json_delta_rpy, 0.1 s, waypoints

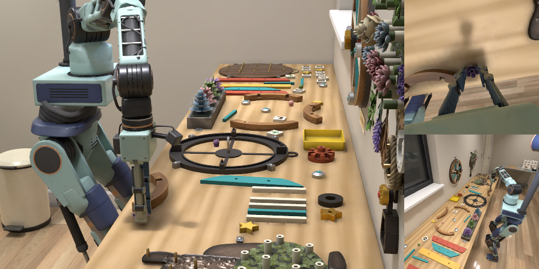R 324 -608 829, 0 1 -100, 6 -100 -1, 33. Base. Camera 647 -1826 1368, -15 95 -29, 99 15 -3

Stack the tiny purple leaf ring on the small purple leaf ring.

{"arm": {"position": {"x": 0.0, "y": 0.0, "z": 90.0}, "grip": 0.23}, "base": {"forward": 0.2, "left": 0.3, "turn_left": 0.0}}
